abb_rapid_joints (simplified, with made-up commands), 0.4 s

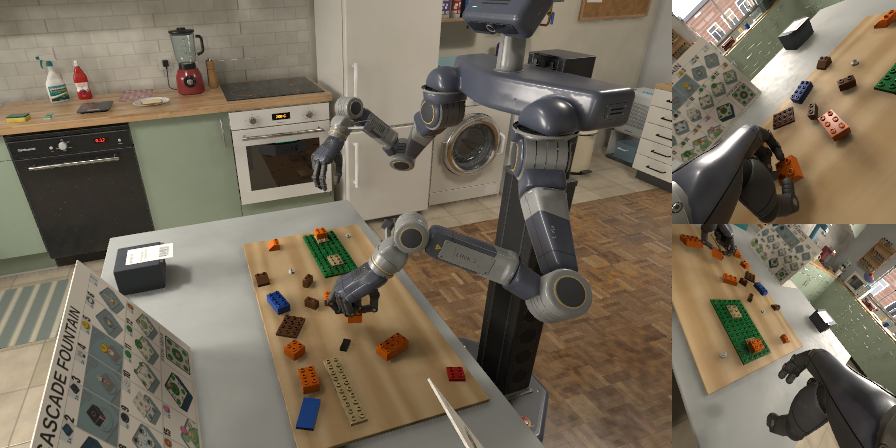R joints 81 48 -59 117 68 -95 -14, 402 -300 132, -1 0 -100, 87 50 -1, 50, tips 15 14 124, 24 79 126, 7 79 125, -10 40 66, -21 39 59. L joints 62 50 -77 103 42 -73 16, 511 226 49, -1 -1 -100, -97 23 1, 16, tips 17 -25 107, 18 -66 108, 6 -45 63, -10 -43 56, -22 -41 51. Torso joints 566. Base. Camera 767 972 699, -25 -84 -47, -95 30 -3
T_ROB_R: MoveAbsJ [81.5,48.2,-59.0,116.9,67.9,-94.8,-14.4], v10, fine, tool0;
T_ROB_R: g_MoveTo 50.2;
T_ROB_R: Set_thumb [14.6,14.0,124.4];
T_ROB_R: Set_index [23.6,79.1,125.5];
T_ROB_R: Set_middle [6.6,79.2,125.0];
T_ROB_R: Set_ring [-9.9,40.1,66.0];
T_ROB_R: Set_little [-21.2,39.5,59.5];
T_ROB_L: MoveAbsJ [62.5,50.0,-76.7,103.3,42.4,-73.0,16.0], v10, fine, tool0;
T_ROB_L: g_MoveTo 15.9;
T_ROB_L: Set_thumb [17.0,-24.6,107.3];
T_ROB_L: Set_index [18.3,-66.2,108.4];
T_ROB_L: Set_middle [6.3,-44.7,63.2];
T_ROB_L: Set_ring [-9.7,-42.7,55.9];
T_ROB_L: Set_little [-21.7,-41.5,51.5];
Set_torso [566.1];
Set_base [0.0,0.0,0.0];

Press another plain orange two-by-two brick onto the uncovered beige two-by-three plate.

T_ROB_R: MoveAbsJ [81.4,48.3,-58.9,116.9,68.0,-94.8,-14.3], v10, fine, tool0;
T_ROB_R: g_MoveTo 50.4;
T_ROB_R: Set_thumb [14.7,14.4,124.3];
T_ROB_R: Set_index [23.6,79.2,125.5];
T_ROB_R: Set_middle [6.7,79.4,125.0];
T_ROB_R: Set_ring [-9.9,40.2,65.2];
T_ROB_R: Set_little [-21.4,39.5,59.3];
T_ROB_L: MoveAbsJ [42.5,48.5,-76.6,107.8,27.3,-84.0,42.1], v300, fine, tool0;
T_ROB_L: g_MoveTo 0.7;
T_ROB_L: Set_thumb [17.1,-35.6,102.2];
T_ROB_L: Set_index [20.2,-52.4,101.4];
T_ROB_L: Set_middle [6.3,-45.0,63.9];
T_ROB_L: Set_ring [-9.8,-42.9,55.5];
T_ROB_L: Set_little [-21.4,-41.5,51.6];
Set_base [0.0,0.1,0.0];
